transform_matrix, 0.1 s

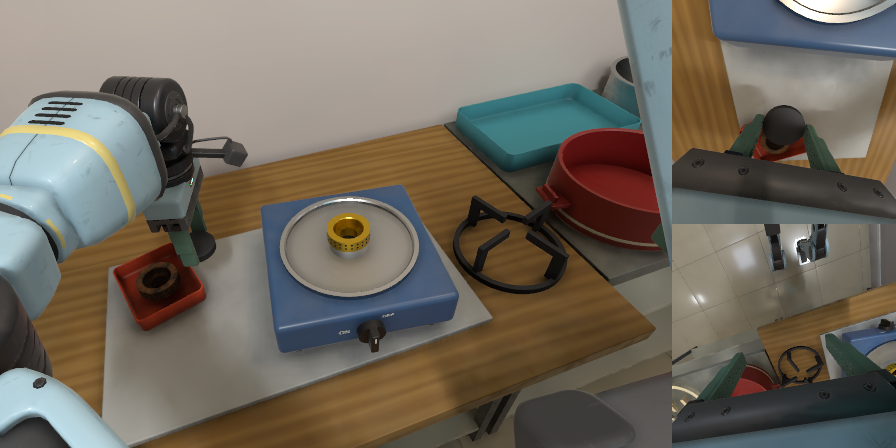R 340 -133 1071, 0 0 -100, 0 100 0, 110. L 615 381 917, 0 0 -100, -98 18 0, 55. Base. Camera 147 273 1351, 71 -15 -69, -24 -97 -3
right matrix: -1.000 0.001 0.000 0.340 0.001 1.000 -0.001 -0.133 0.000 -0.001 -1.000 1.071; gripper: 0.110
left matrix: -0.181 -0.984 0.000 0.615 -0.984 0.181 0.000 0.381 0.000 0.000 -1.000 0.917; gripper: 0.055
base: 0.000 0.000 0.000

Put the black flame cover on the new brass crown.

right matrix: -1.000 0.001 0.000 0.340 0.001 1.000 0.000 -0.134 0.000 0.000 -1.000 1.070
left matrix: -0.181 -0.984 -0.003 0.605 -0.984 0.181 -0.004 0.330 0.004 0.002 -1.000 0.932; gripper: 0.045
